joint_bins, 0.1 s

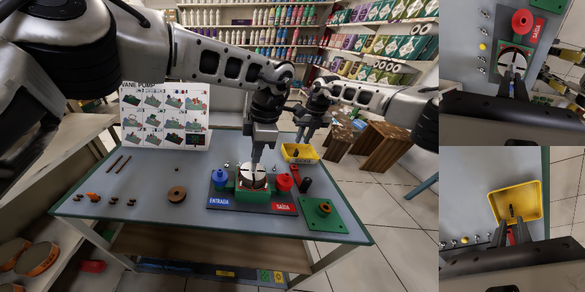R joints 97 36 -108 45 -76 84 16, 588 -363 107, 0 0 -100, -14 -99 0, 22. L joints 118 -14 -115 66 -52 75 -29, 428 -122 174, 1 0 -100, -99 13 -1, 10. Torso joints 366. Base. Head -3 38. Camera 127 -5 452, 79 -4 -62, -5 -100 0

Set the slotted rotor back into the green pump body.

128 128 128 128 128 128 128 51 128 128 128 129 128 127 128 1 128 128 128 128 128 128
